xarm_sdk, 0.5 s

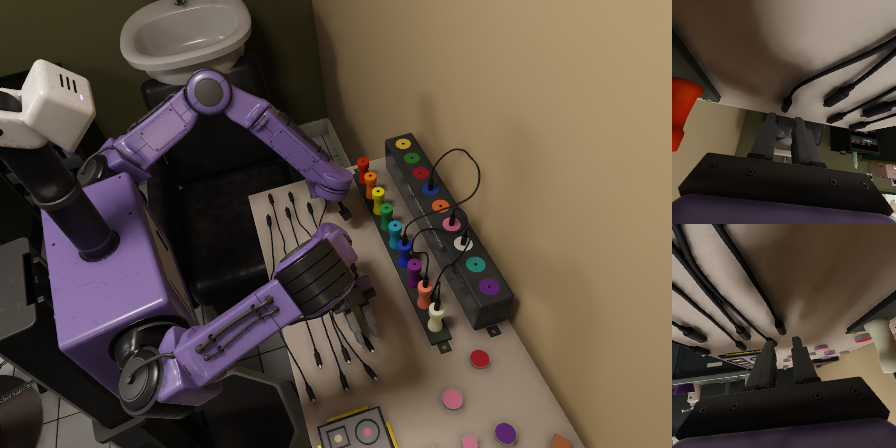R 430 -205 44, -1 -71 -71, 100 -1 0, 24. L 537 246 42, 8 71 -70, -99 11 0, 24. Base. Camera 240 -655 1006, 22 60 -77, 89 -45 -10
right.set_servo_cartesian([429.7, -205.1, 43.9, -179.9, 45.0, 89.3])
right.set_gripper_position(219)
left.set_servo_cartesian([536.8, 246.2, 42.5, -179.9, 45.2, -96.0])
left.set_gripper_position(219)
base.move(0.0, 0.0, 0.0)

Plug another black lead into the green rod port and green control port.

right.set_servo_cartesian([427.7, -205.7, 31.4, -179.9, 44.9, 91.3])
left.set_servo_cartesian([537.1, 246.7, 30.1, -179.9, 45.2, -97.6])
